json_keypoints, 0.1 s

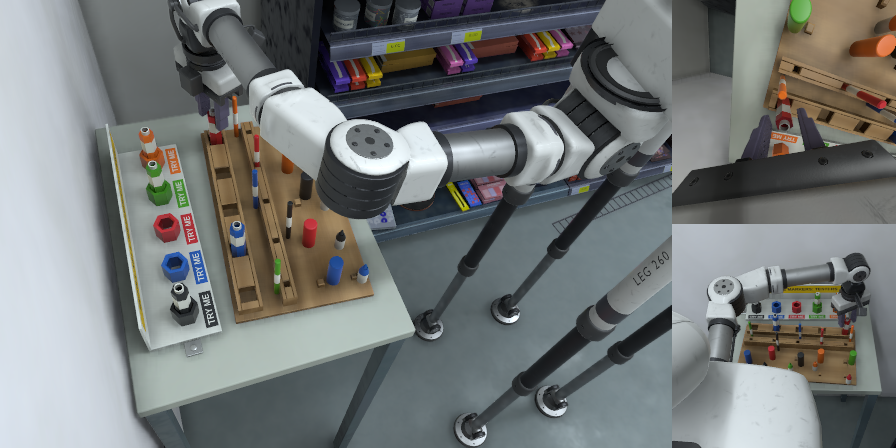R 724 -306 84, 0 1 -100, -50 87 1, 36. Base. Camera 787 392 776, -25 -52 -82, -95 28 11
{"arm": {"points": [724.2, -307.0, 203.6, 738.5, -330.4, 83.4, 710.3, -281.6, 83.8]}, "base": [0.0, 0.0, 0.000]}

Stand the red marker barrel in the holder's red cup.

{"arm": {"points": [724.1, -306.9, 196.6, 731.7, -318.7, 76.5, 717.1, -293.3, 76.7]}}
